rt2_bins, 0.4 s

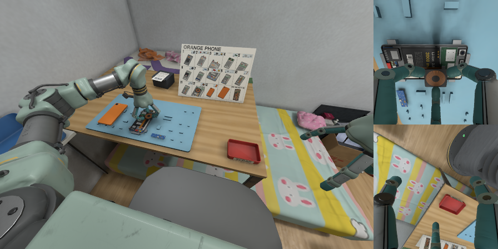R 334 -307 197, 0 0 -100, 0 100 0, 142, tips 0 -82 147, 71 41 147, -71 41 147. L 501 339 36, 0 0 -100, 86 51 0, 45, tips 0 31 132, 27 -16 133, -26 -14 132. Base. Camera 100 21 501, 64 17 -75, 26 -97 0

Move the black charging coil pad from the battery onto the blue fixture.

0 128 128 128 128 128 128 0 128 128 128 128 128 128 128 128 128 170 90 119 128 128 128 201 128 128 128 128 128 128 128 128 128 128 128 128
